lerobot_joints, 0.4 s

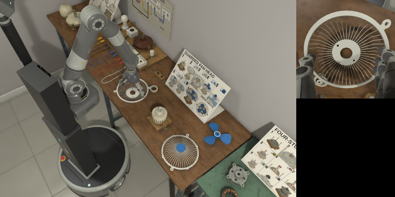R joints 19 24 1 136 -8 24 -113, 409 -112 59, 0 0 -100, -1 100 0, 152, tips 0 -90 176, 30 90 177, 0 91 178, -30 90 178. Torso joints 768. Base. Camera -333 -897 1388, 45 39 -80, 65 -76 0
{"j1.pos": 18.7, "j2.pos": 24.1, "j3.pos": 1.1, "j4.pos": 135.6, "j5.pos": -7.8, "j6.pos": 23.7, "j7.pos": -112.5, "grip.pos": 100, "thumb_x.pos": 0.0, "thumb_y.pos": -90.4, "thumb_z.pos": 176.2, "index_x.pos": 30.3, "index_y.pos": 90.1, "index_z.pos": 177.5, "middle_x.pos": 0.0, "middle_y.pos": 90.6, "middle_z.pos": 178.1, "ring_x.pos": -30.3, "ring_y.pos": 90.5, "ring_z.pos": 177.9, "t1.pos": 767.9, "forward.pos": 0.0, "left.pos": 0.0, "turn_left.pos": 0.0}

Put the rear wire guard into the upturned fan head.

{"j1.pos": 19.1, "j2.pos": 19.3, "j3.pos": 1.6, "j4.pos": 135.5, "j5.pos": -9.1, "j6.pos": 29.4, "j7.pos": -114.2, "grip.pos": 100, "thumb_x.pos": 0.0, "thumb_y.pos": -105.4, "thumb_z.pos": 169.2, "index_x.pos": 30.3, "index_y.pos": 101.1, "index_z.pos": 173.5, "middle_x.pos": 0.0, "middle_y.pos": 90.5, "middle_z.pos": 178.2, "ring_x.pos": -30.3, "ring_y.pos": 99.7, "ring_z.pos": 173.6, "t1.pos": 767.9, "forward.pos": 0.0, "left.pos": 0.0, "turn_left.pos": 0.0}
